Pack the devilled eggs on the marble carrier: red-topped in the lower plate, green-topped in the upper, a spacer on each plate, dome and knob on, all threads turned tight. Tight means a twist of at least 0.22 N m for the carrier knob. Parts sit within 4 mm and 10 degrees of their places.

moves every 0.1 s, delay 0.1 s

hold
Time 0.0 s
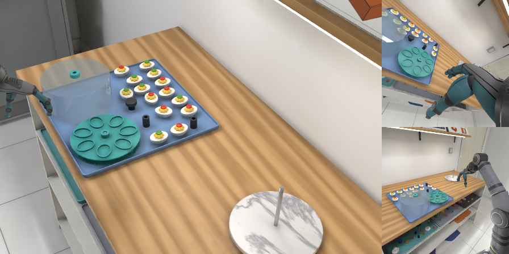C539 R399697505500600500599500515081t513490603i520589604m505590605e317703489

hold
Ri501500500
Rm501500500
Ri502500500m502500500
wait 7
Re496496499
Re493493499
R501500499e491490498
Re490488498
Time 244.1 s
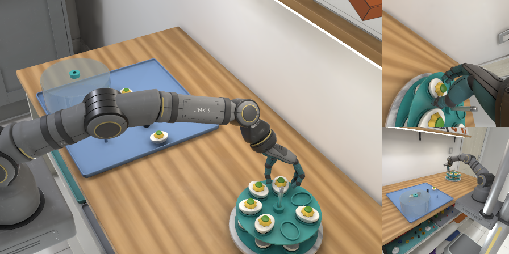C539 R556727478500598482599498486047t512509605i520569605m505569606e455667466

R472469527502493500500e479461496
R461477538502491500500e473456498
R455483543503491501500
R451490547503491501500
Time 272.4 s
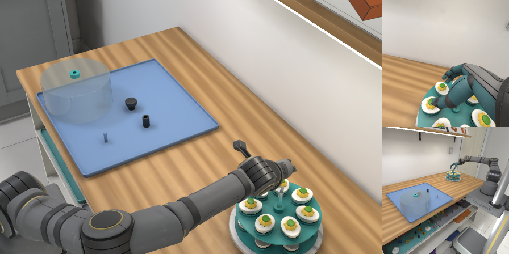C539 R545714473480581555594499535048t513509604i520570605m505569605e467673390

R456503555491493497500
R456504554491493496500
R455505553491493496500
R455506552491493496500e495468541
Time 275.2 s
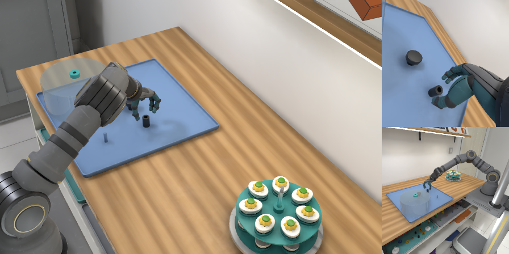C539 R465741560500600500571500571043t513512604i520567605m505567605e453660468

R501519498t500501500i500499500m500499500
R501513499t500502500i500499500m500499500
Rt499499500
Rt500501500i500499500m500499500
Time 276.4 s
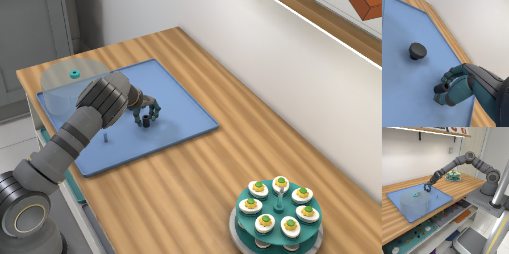C539 R465747559500600500571500571032t513517604i520562605m505562605e454663469

Ri500499500m500499500
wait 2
Rt500504500i500496500m500495500
hold
Rt500504500i500496500m500495500
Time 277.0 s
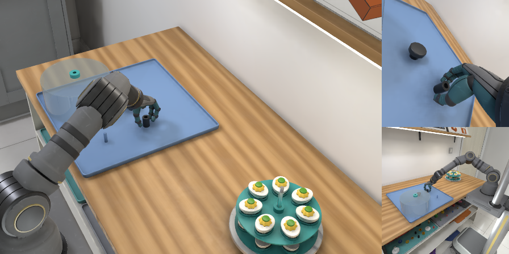C539 R466747559500600500571500571029t513518604i520560605m505560605e454663469

Rt500504500i500496500m500495500
Ri500496500m500495500
Rt500504500i500496500m500495500
Rt500504500i500495500m500495500
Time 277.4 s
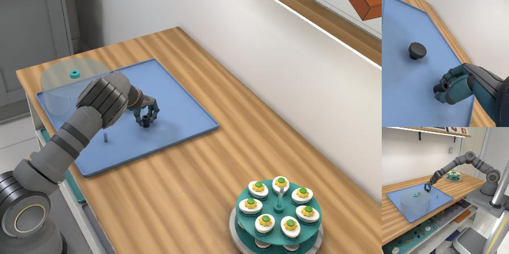C539 R466747559500600500571500571019t513522604i520555605m505553605e454663469

Ri500495500m500495500
Rt500501500i500499500m500499500
Rt500507498i499498499m500497498
Rt501513496i499496498m500495497
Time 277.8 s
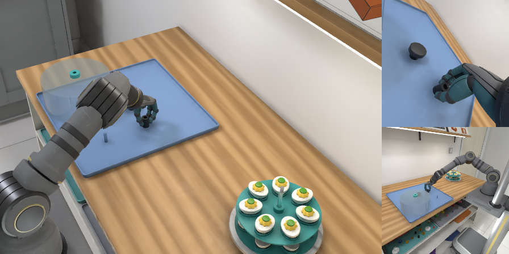C539 R466747559500600500571500571016t513523605i520552606m505551606e454663469

Rt501514496i499494498
R501496499t501513496i499493498m499493497
R500491499
R502482498
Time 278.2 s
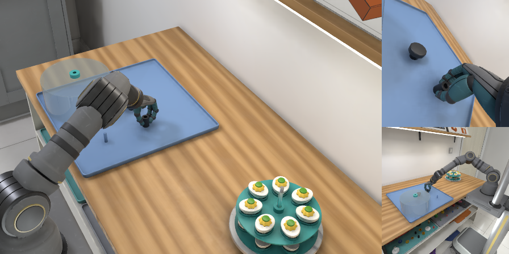C539 R466746559500600500571500571014t513525604i520552605m505550605e454663469

R504473496
R510464488500501500500
R519460478500503500500e506476473
R528461467500504500500
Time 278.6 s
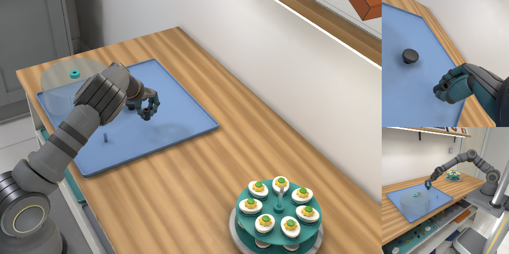C539 R467737557500600500571500570014t513525604i520552605m505550605e454658466

R535464460500505500500
R538468456500505501500
R539472454500504501500
R541475453499504500500
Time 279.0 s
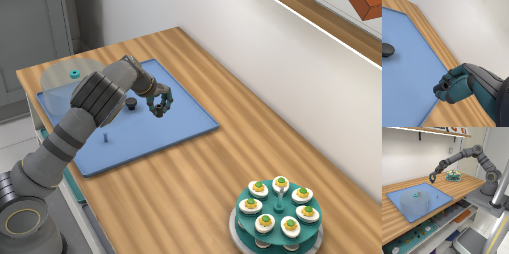C539 R479725544500600501575500566014t513525604i520552605m505550605e456649454

R541477453499504500500e499483461
R542478452499505500500e499487462
R542480452500505500500
R542481452500505500500
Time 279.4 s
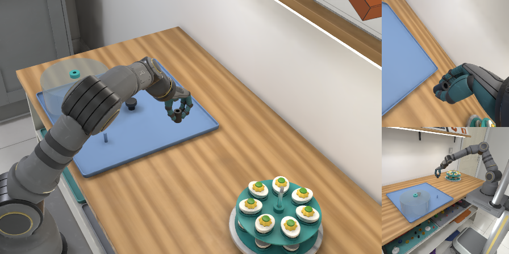C539 R493718528500600501578500562014t513525604i520552605m505550605e455642440

R542482452500504500500
R543483451499504500500
R543485451499504500500e502499469
R543486451500505500500
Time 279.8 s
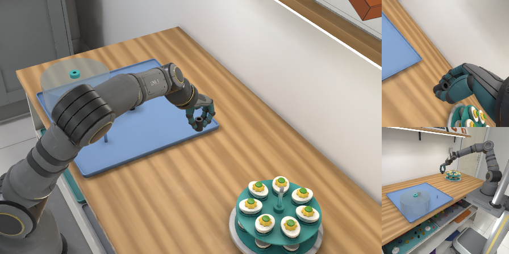C539 R507712512500600500581500558014t513525604i520552605m505550605e454639429

R544487451500505500500
R544487450500505500500
R543488450500504500500
R543490450500504500500e508511475
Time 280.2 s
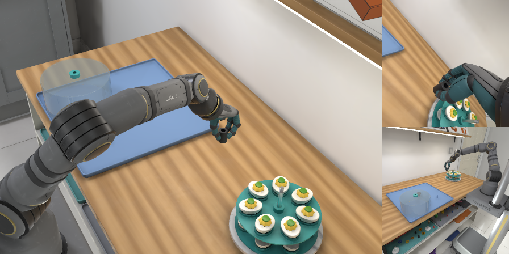C539 R522707495500600500584500554014t513525604i520552605m505550605e455640419

R543491450500505500500e510514476
R544493450500505500500
R544495450500505500500
R543498452499505500500
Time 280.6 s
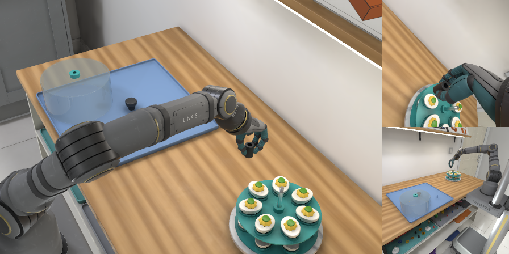C539 R537704478500600501587500549014t513525604i520552605m505550605e458644411

R540503454499505500500t500512497i499492498m500495498
R534507462500505500500
R525513471500504500500
R516512482
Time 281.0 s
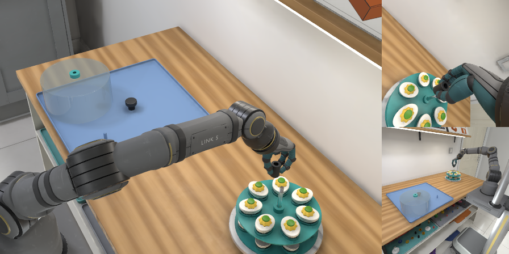C539 R550705464499600501590500544014t512525604i520552605m505550605e462650407

R508509491
hold
hold
hold
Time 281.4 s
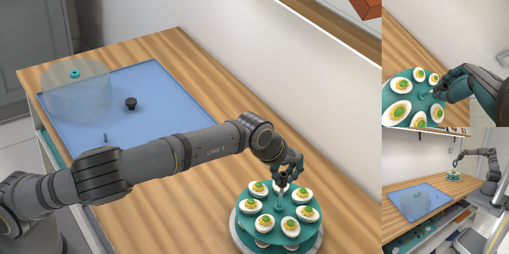C539 R552708460499600501590500543014t512525604i520552605m505550605e464652406

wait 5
R500501501t502513496i498493497
R500503501501501500500
R501505501502501501500
R501506501
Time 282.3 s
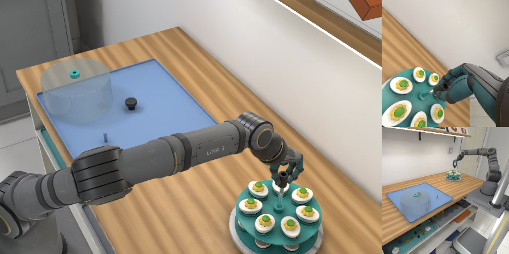C539 R552709460499600501590500543014t512525604i520552605m505550605e464652406

R501506500
R500506500
R500506500e502504497
R500506500
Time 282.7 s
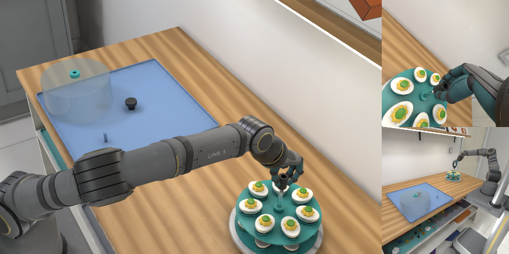C539 R553711461499600502591500542014t513525604i520552605m505550605e464653406

R500506500
R500506500
R500505500
hold
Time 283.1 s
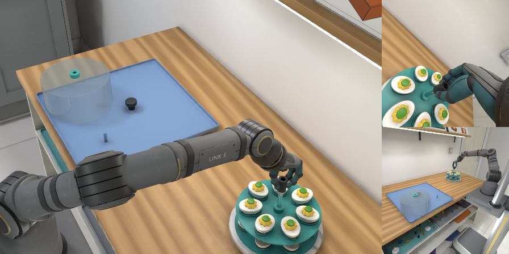C539 R553713461499600502591500542014t513525604i520552605m505550605e465654405

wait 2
R500500500
hold
R500501500
R500507500
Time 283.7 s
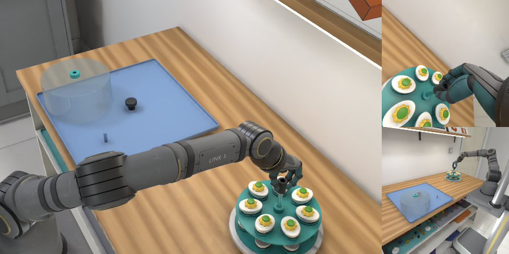C539 R553714461499600502591500542014t513525604i520552605m505550605e465654405

R500516500
R500525500
R500530500
R500527500
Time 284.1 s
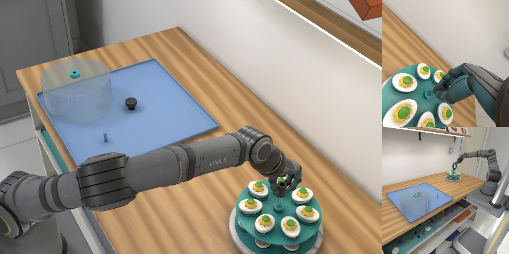C539 R553718461499600502591500542014t513525604i520552605m505550605e466655405

R500522500
R500513500
R500507500
hold
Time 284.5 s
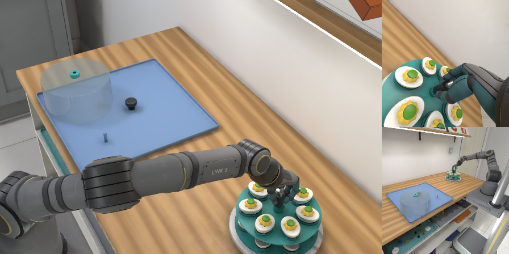C539 R553726461499600502591500542014t513525604i520552605m505550605e467657405

hold
hold
hold
Rt501508498i499495499m500497499
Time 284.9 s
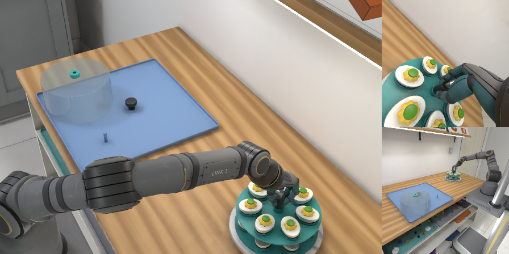C539 R553727461499600502591500542014t513525604i520552605m505550605e467657406

Rt500501500i500499500m500499500
Rt500499500i500501500m500501500
R500499500t500499500i500501500m500502500
R500495500t500498500i500502500m500502500
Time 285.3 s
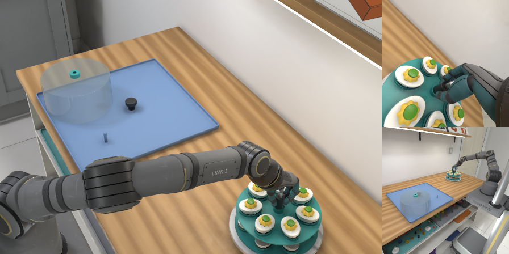C539 R553727461499600502591500542016t512523605i520553605m505551606e467657406

R500488500t500498500i500503500m500503500
R500479499t500493500i500507500m500510500
R501474495501502500500t500488500i500512500m500514500
R504474485504506501500t500489500i500512500m500514500e494497489
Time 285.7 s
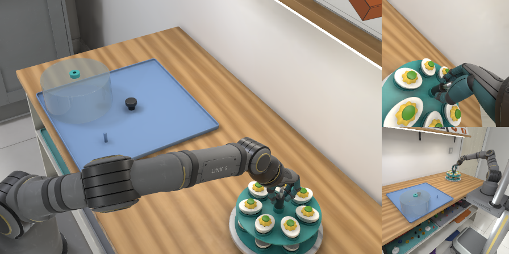C539 R553724461499600502591500542024t512520605i520557605m505556606e467656405

R507480473508509503500e494502483
R510492462511512504500e494507478
R511505458512513504500e495510477
R509514465510511503500e498512481
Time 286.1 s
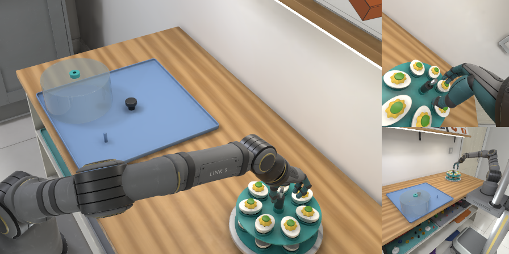C539 R554717453497599510594500534046t512510605i520568605m505569606e464656401

R506519476507508502500e500511486
R503515488504505501500e501507493
Re500504496
Rm501500500
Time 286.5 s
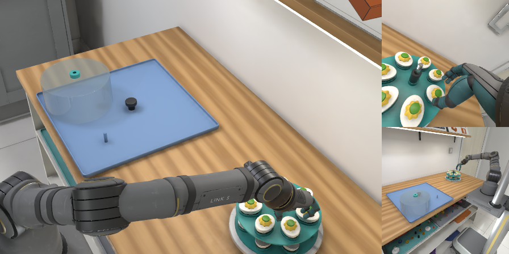C539 R557722444495598520597500524047t512509605i520569605m505569606e464660395

hold
hold
R501505500500501500500
R501510501500503500500
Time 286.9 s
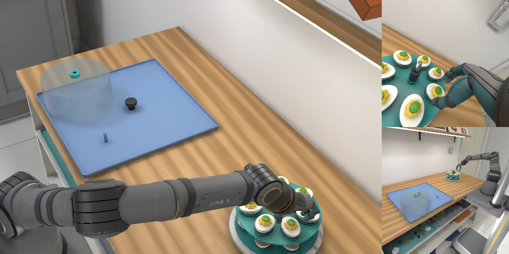C539 R557723444496598520597500523047t512509605i520569605m506569606e464660395

R501515501
R500516501
R500516500
R500514500
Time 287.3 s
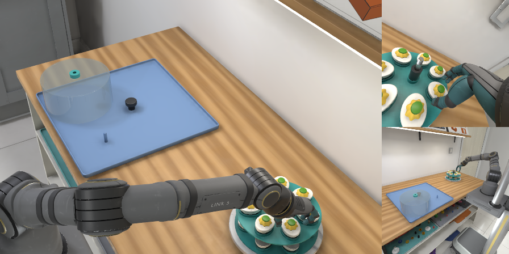C539 R557727444496598521598500520047t512509605i520569605m506569606e465661396

R500510500
hold
hold
hold
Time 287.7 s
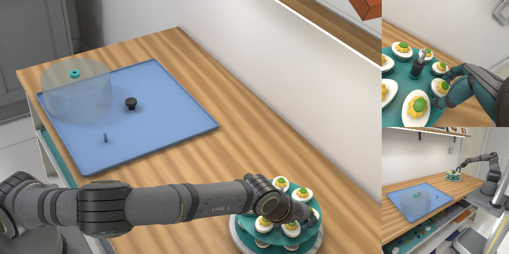C539 R557731444496598521598500520047t512509605i520569605m506569606e465662396

hold
hold
Rt500502500i500498500m500498500
Rt500505500i500495500m500494500
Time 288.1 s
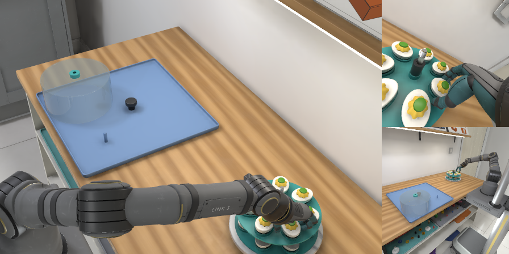C539 R557731444496598521598500520047t512509605i520569605m506569606e466662396

hold
Rt500505500i500495500m500495500
Rt500501500i500499500m500499500
Rt500502500i500499500m500498499
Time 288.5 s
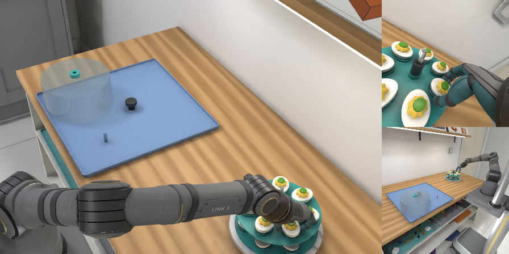C539 R557731444496598521598500520038t512514605i520564605m506564606e466662396

Rt500503500i500499500m500498499
R500496500
R500491500i500498500m500498500
R500483500m500497500
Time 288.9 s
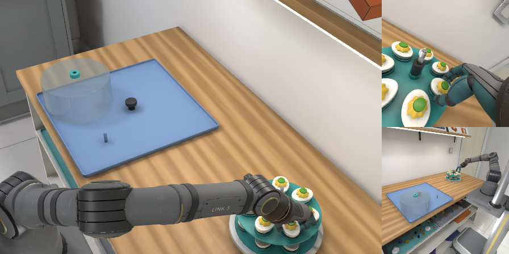C539 R557731444496598521598500520035t512515605i520563605m506563605e465662396

R500476500499500501500t500503500i500498500
R501483501498497501500
R501497501498494501500i500498500
R501506501498495501500m500498500
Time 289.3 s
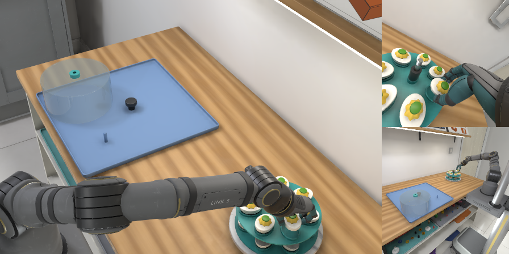C539 R557724444496598519598500521033t512516605i520561605m506561605e464660396

R501506500499497501500
R500502500m500497500
hold
hold
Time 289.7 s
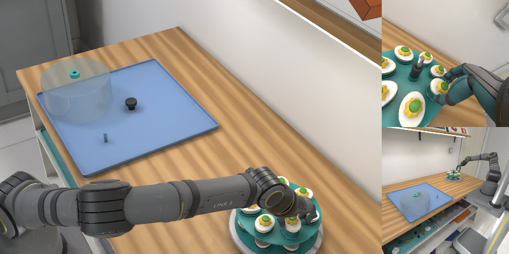C539 R557726444493598518597502525032t512516605i520560606m506561606e466662396

hold
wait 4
Ri500498500
hold
hold
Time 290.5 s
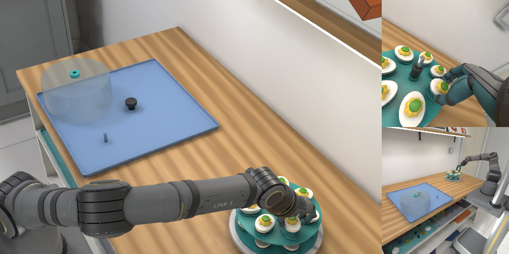C539 R557726444493598518597502525032t512516605i520560606m506560606e466662396

hold
R500500500
R501503500500499500500t500503499
R502507500501498500500
